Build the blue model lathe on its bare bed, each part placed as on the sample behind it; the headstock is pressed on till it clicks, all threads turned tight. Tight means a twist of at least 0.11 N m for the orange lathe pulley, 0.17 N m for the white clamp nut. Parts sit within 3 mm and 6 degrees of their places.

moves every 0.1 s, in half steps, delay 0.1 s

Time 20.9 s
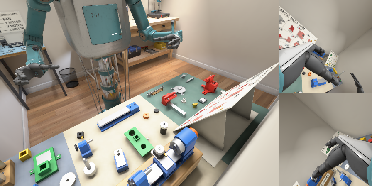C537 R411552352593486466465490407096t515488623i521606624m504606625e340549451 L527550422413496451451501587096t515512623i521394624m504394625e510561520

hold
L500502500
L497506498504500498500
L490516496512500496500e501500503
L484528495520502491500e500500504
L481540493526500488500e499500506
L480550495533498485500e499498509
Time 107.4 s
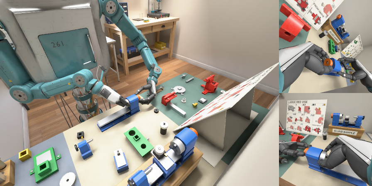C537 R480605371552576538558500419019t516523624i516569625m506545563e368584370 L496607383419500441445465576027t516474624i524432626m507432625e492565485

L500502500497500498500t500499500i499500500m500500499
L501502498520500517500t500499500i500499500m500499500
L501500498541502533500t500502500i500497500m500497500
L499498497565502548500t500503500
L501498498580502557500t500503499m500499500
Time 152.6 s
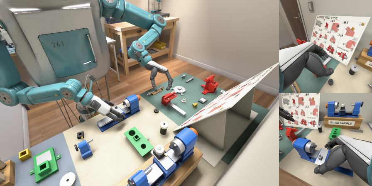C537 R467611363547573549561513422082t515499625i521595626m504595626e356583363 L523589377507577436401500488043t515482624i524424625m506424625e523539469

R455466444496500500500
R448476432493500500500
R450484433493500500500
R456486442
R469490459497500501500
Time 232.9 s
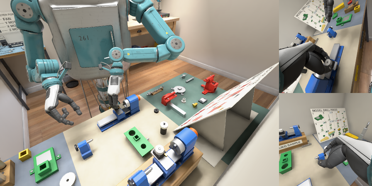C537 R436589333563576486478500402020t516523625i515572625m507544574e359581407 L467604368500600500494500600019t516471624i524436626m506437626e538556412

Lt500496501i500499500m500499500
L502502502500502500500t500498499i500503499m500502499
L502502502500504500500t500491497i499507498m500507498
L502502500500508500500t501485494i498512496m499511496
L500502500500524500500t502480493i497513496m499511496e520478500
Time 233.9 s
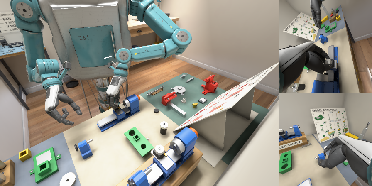C537 R436589333563576486478500402020t516523625i515572625m507544574e359581407 L468605368501600499545500589015t518468624i524437626m506440625e548545413

L502500502502568500500
L500500502502568500500t497482493
L499500504502568500500
L499500504502568500500e491416449
L499500504502564500500
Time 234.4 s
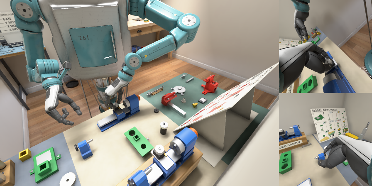C537 R436589333563576486478500402020t516523625i515572625m507544574e359581407 L468605368501600499588500548014t519467624i525436626m505440625e550528405

L501500504502558500500
L499500504502548500500t496483494i497516494e475456464
L499500506500530500500
hold
Li496518494m501505498
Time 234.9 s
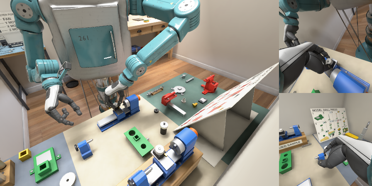C537 R436589333563576486478501402020t516523625i515572625m507544574e359581407 L468605367499600498598501517012t513465623i525434626m505443624e546518398

hold
L500500502500500500500t503485495
hold
Lt503484495i497520494m500505498
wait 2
L500500500500500500500t504483494i496519493
hold
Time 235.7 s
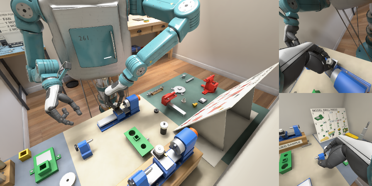C537 R436589333563576486478500402020t516523625i515572625m507544574e359581407 L468605367499600498598501518011t513466623i525435627m506445624e546518398

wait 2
Lt502489497i498512496m500502499
Lt500498500i500502500m500501500
Lt500501500i500499500m500499500
Lt500501500i500498500m500498500
Lt500502500i499498500m500498500
Lt500502500i499497500m500497500
L500500502t501506500i499495499m500490500
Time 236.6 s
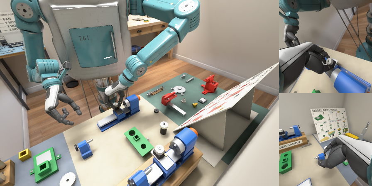C537 R436589333563576486478500402020t516523625i515572625m507544574e359581407 L468605367499600498598501518017t513469624i525432627m506442624e546518398

Li499498499m500488501
Lt502504500i500500499
Lm500497501
hold
Li500501500m500501500
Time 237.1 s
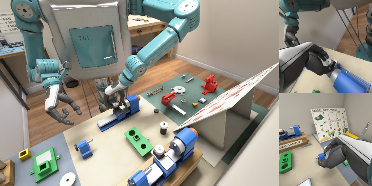C537 R436589333563576486478500402020t516523625i515572625m507544574e359581407 L468605367499600498598501518028t515474624i524431626m506431625e546518398

hold
Lt500501501
hold
Lt500503501i500498500m500498500
Lt500503500
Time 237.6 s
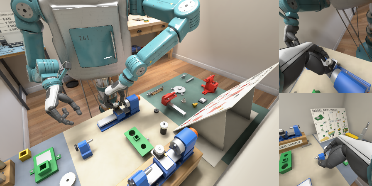C537 R436589333563576486478500402020t516523625i515572625m507544574e359581407 L468605367499600498598501518029t515475625i524431626m506431625e546518398

Lt501504500
hold
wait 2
L503502507502482498500t501500500i500502500m500501500e508510510
L501502513502462498500t500497500e519526525
L499502514502442498500t501490498i499506499m500505499e531568552
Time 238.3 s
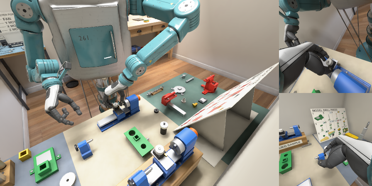C537 R436589333563576486478500402020t516523625i515572625m507544574e359581407 L468605367500600499597500525029t514474624i524431626m506430625e547520400

L501502506500428500500t502484496i499509498m500509498e530600570
L502500498498418502500t500503500i499500500m500501500
L501498496498406502500t500508502i500497501
L501498496498396500500t500503501i500499500m500501500
L500498498498408502500t501490498i500506499m500506498e462572514
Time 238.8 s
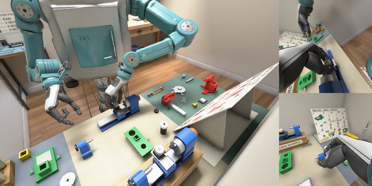C537 R436589333563576486478500402020t516523625i515572625m507544574e359581407 L468605369501600500557500582025t515473624i523433625m506431625e548545414

L500498500498432502500t502481494i499510497m500511496
L498500500500464500500t502481494i499510497m500510496
Lt502487496m500506498
L500500500t502487496
Lt503486496
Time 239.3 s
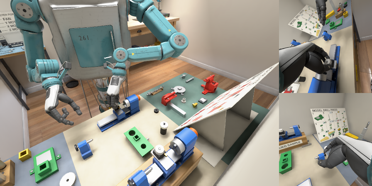C537 R436589333563576486478500402020t516523625i515572625m507544574e359581407 L468605368500600500519500598015t514467623i524436625m506436624e543552414

L500500500500504500500t503485495
L500500500500510500500
L500500500500530500500t503484495i498510498m499507498
L502500500500550500500i498510497
L502500500500560500500t502483494i498512497m500507498
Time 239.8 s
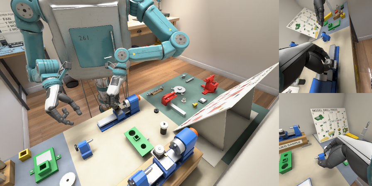C537 R436589333563576486478500402020t516523625i515572625m507544574e359581407 L468605368501600500533500594015t516466623i524436625m506437624e547548414

L500500500500560500500e527448488
L500500502500560500500
L498500502500558500500
L497500503502538500500
Lt497483494i498514495m500503499
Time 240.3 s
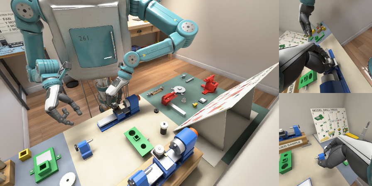C537 R436589333563576486478500402020t516523625i515572625m507544574e359581407 L468605368501600498575500566014t520466623i524434626m506440624e551536410

hold
hold
L500500500500500500500t495483494m501502499
hold
hold
hold
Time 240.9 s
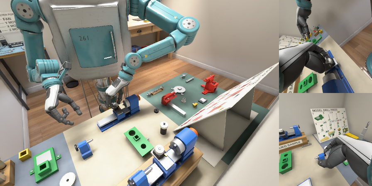C537 R436589333563576486478500402020t516523625i515572625m507544574e359581407 L468605368501600499577500564014t519466623i525434625m506440624e551535410

Lt496490497i498509498m500501500
Lt499498500i500502500m500501500
Lt500501500i500499500m500499500
Lt500501500i500499500m500498500
Lt500502500i500498500m500497500
Lt500502500i500498500m500497500
Lt500502500i500498500m500497500
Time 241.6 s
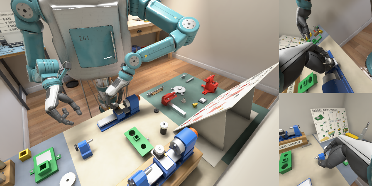C537 R436589333563576486478500402020t516523625i515572625m507544574e359581407 L468605368501600499577500564019t520469624i525432626m506437624e551535410

Li500500499
hold
Lt498502500m500499501
Lt497503500i499501500m501498501
Lt496504501m501498501
Lm501498500
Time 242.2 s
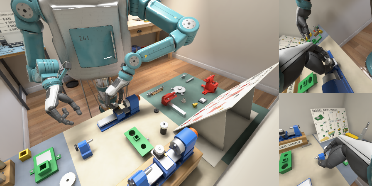C537 R436589333563576486478500402020t516523625i515572625m507544574e359581407 L468605368501600499577500564025t517473624i524432625m506433625e551535410

Lt498502500
Lm500499500
hold
Rt499497500i500503501m500500503
Rt499488501i501513502m499499516
Rt500476501i501524501m498516538
Rt500471499i504527498m497548546
Rt500477497i504520497m498560532
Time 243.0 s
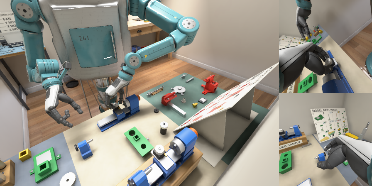C537 R436589333563576486478500402050t515506626i516591627m505550603e359581407 L468605368501600499577500564028t515475624i524432625m507432625e551535410

Rt500487497i504510497m500540513
Ri503504499m501522500
hold
hold
R499502496500496500500t500509501i500491501m500494500 L497486503
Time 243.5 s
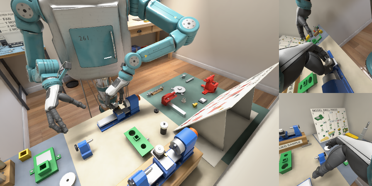C537 R436589333563576486478500402096t515488623i521606624m504605625e359581407 L468605368501600499577500564028t515475624i524432625m507432625e551535410

R498506489500490500500t500515501i500485501m500488500 L497472503500500502500
R496514481500482500500t500515501i500486501m500487501 L504460499501492506500
R494520472500474498500t500506500i500495500m500494500 L511456494502482509500
R493524466500466498500t500504500i500496500m500495500 L516466491501472513500
R490524461500462498500t500504500i500498500m500499500 L519482488500468516500
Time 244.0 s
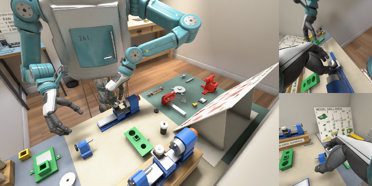C537 R436593329565576496493501400074t515503624i521591625m504592625e351577399 L469596367496600499571503570027t515475624i524432625m507432625e555533414

R490526461500462498500t500511500i500495500m500498500 L523492487500466516500
R490526461500462498500t500502500i500499500 L523494487500464516500
R492526461500462498500t500497500m500498500 L523496489500464516500
R493526459500462498500t500495500 L521496488500464518500
R493526459500462498500i500501500 L523496487500464518500
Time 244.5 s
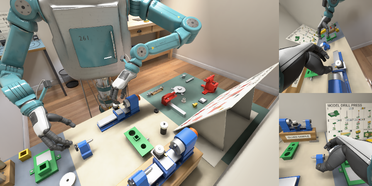C537 R433600318562575521531501405068t515506624i521588625m505590625e343565382 L475594364480598496542513590027t515475624i524432625m507432625e558538424

R493526459500464498500 L523496489500466516500
R497528467500466498500 L523496489500466516500e504514528
R503530476500470498500 L521496488500464516500e503514525
R512530492500480498500 L521498488500464516500
R516524503 L521496488500464516500
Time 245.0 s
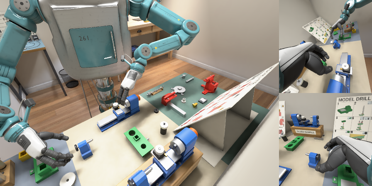C537 R433607311556574538556501417069t515505624i521588625m505589625e351563371 L480593360468594488509516598027t515475624i524432625m507432625e559543431

R510514508 L521496488500466516500
L521496488500466516500
L521496488500464516500
L521496490500464516500
L521496490500464516500
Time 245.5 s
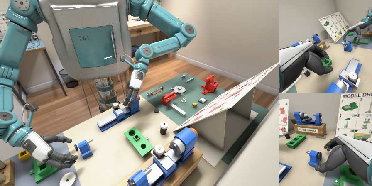C537 R434609312556574538556500417069t515505624i521588625m505589625e352563371 L486591357459588477475514596027t515475624i524432625m507432625e557548437

L519496490500466516500
L519496488498466516500e492516507
L519498488498464516500e491516504
L521498488500464516500
L521496490500466516500
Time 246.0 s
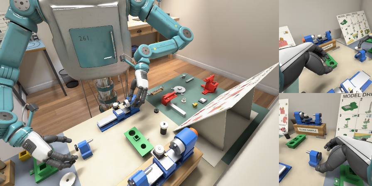C537 R434609312555574538556500417069t515505624i521588625m505589625e352563372 L490590354456582464447509585027t515475624i524432625m507432625e555552439

L518496492500468516500
L514496491501470515500
L512498492500478510500
L507500495501486506500
hold
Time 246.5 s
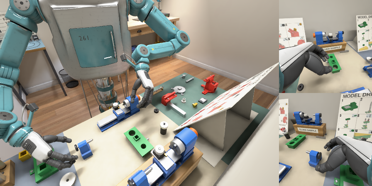C537 R434609312555574538556500417069t515505624i521588625m505589625e352563372 L495589351456577453428500569027t515475624i524432625m507432625e552556439

L500500500
hold
hold
R505508503
R511516507
R520526513
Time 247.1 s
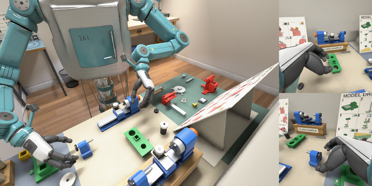C537 R435611313555574538556501417069t515505624i521588625m505589625e353564372 L495589351456577453426500568027t515475624i524432625m507432625e552556439

R523530515498500500500
R523532517
R523530515t500503500i500497500m500497500
R520526513t500505500i500495500m500495500
R514520509t500505500i500495500m500495500
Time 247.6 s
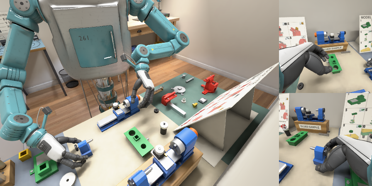C537 R441619317556574537556500417062t515509624i521585625m505586625e358568374 L495589351456577453427500568027t515475624i524432625m507432625e552556439

R507512506t500505500i500495500m500495500
Rt500505500i500495500m500495500
Rt500504500i500495500m499495500
Rt500504500i500495500m499495500
Rt500504500i500495500m500495500
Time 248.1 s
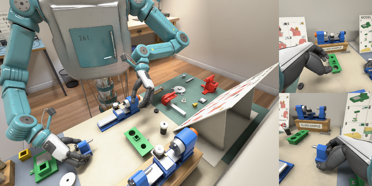C537 R442620318556574537556499417051t515514624i521579625m504580625e358568374 L495589351456577453427500568027t515475624i524432625m507432625e552556439

Rt500499500i500500499m500495500
Ri500501500m500495500
Rt500506500i500496500m500499500
Rt501519498i499488499m500496499
R500496500t502529494i499482497m500493498
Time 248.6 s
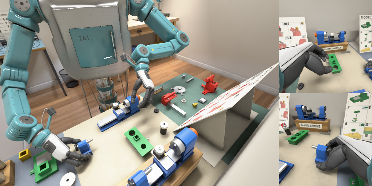C537 R442620318556574537556500417048t515514625i521577625m505578625e358568374 L495589351456577453427500568027t515475624i524432625m507432625e552556439

R500486500t502530493i499481496m500491497
R500472508t502530492i500479495m500489497
R499462524e465488502
R495472550500496500500
R493492576502494500500
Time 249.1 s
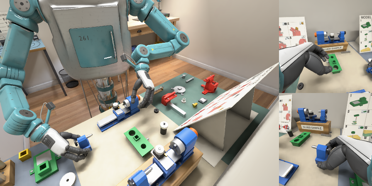C537 R442614323555575538557500418046t515516624i522577625m504577625e352566376 L495589351456577453427500568027t515475624i524432625m507432625e552556439

R495508589502492500500
R497510585500492498500
R504508566
R512504539
R513500517
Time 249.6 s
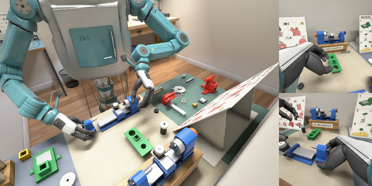C537 R442615341554574540560500420046t515516624i522576625m504577625e345568384 L495589351456577453427500568027t515475624i524432625m507432625e552556439

R507500506502498500500
hold
hold
hold
R503500503498502500500
R505500503498504500500
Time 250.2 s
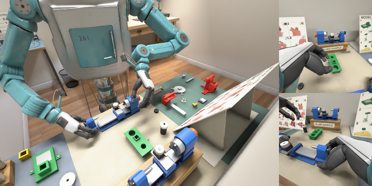C537 R443615342553574541561500421046t515516624i522576625m504577625e345568384 L495589351456577453427500568027t515475624i524432625m507432625e552556439

R507500506498504500500t504530493
R509500506
R508500508
R509500506
R509500506
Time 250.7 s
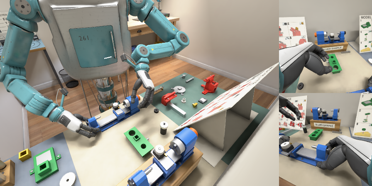C537 R445616344554574539559499419046t516516624i522576625m504577625e346569386 L495589351456577453427500568027t515475624i524432625m507432625e552556439

R509500506
R508500508
R508500508
R509500506
R509498506
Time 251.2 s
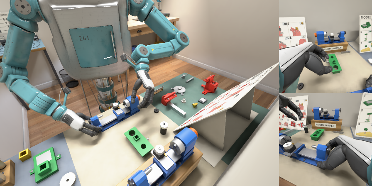C537 R447616346554574539559499419046t516516624i522576625m504577625e347571386 L495589351456577453427500568027t515475624i524432625m507432625e552556439

R509498506
R509500506
R508500508
R508500508
R509500506
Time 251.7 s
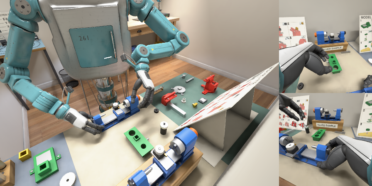C537 R449616347554574539559499419046t516516624i522576625m504577625e349572387 L495589351456577453427500568027t515475624i524432625m507432625e552556439

R509500506
R509500506
R509500506
R509500506
R509498506
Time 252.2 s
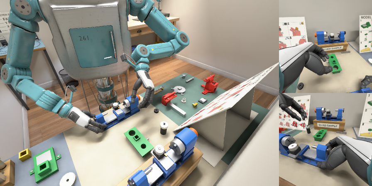C537 R451616349554574539559499419046t516516624i522576625m504577625e350573388 L495589351457577453427500568027t515475624i524432625m507432625e552556439

R507498506
R505500503
R503500503
hold
hold
